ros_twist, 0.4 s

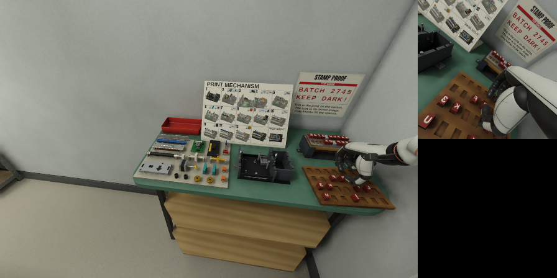R 578 -196 36, 0 0 -100, 98 21 0, 8, tips 25 46 154, 25 88 156, 9 61 105, -14 57 94, -31 56 85. Base. Camera 25 180 535, 77 22 -60, 28 -96 0

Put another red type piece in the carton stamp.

twist: {linear: {x: -0.003, y: -0.002, z: -0.017}, angular: {x: 0.00, y: 0.00, z: 0.00}}
gripper: {position: 0.008}
thumb: {thumb_x: 0.000, thumb_y: 0.000, thumb_z: 0.000}
index: {index_x: 0.000, index_y: 0.000, index_z: 0.000}
middle: {middle_x: 0.000, middle_y: 0.000, middle_z: 0.000}
ring: {ring_x: 0.000, ring_y: 0.000, ring_z: 0.000}
little: {little_x: 0.000, little_y: 0.000, little_z: 0.000}
cmd_vel: {linear: {x: 0.000, y: 0.000}, angular: {z: 0.000}}
